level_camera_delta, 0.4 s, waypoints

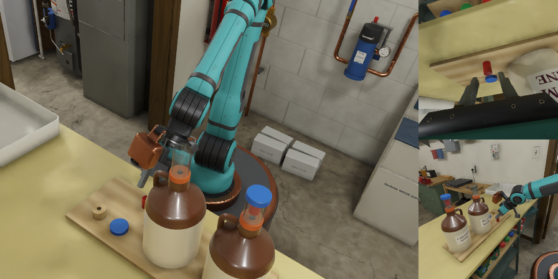R -50 724 701, -34 79 -51, 83 0 -56, 44. Camera 1591, 8 61 78, 99 -14 0

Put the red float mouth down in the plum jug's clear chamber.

R492515489500500500500
